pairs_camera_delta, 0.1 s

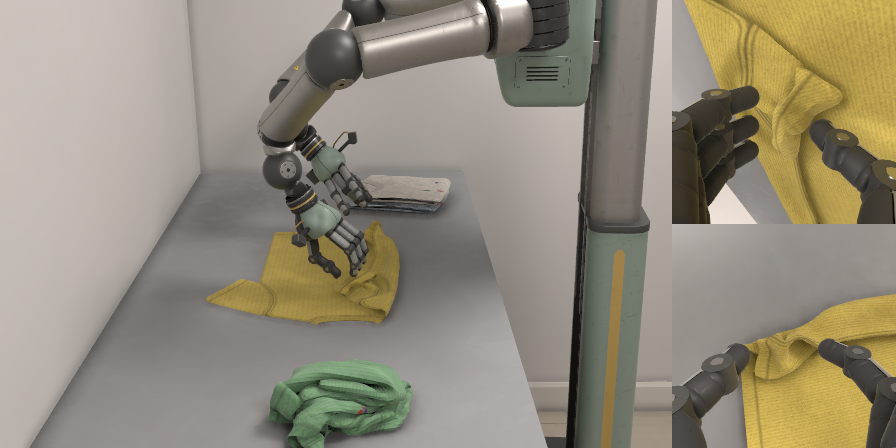R 63 -57 2140, 71 71 3, -18 22 -96, 50, tips 0 -34 145, 23 101 131, 0 33 147, -23 102 129. L 19 85 1872, 52 81 27, -75 29 59, 36, tips 0 28 145, 23 -26 147, 0 -26 147, -23 -26 147. Base. Camera 763, -3 -94 -33

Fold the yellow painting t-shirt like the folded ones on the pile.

R: position x=+0 y=+0 z=+0 grip=+1 thumb thumb_x=+0 thumb_y=+0 thumb_z=+0 index index_x=+0 index_y=+2 index_z=-2 middle middle_x=+0 middle_y=+0 middle_z=+0 ring ring_x=+0 ring_y=+0 ring_z=+0 | L: position x=+8 y=-5 z=+0 rotation rx=+1.2 ry=-1.8 rz=+6.6 thumb thumb_x=+0 thumb_y=+0 thumb_z=+0 index index_x=+0 index_y=+0 index_z=+0 middle middle_x=+0 middle_y=+1 middle_z=+0 ring ring_x=+0 ring_y=+0 ring_z=+0 | base forward=+0 left=+0 turn_left=+0.0
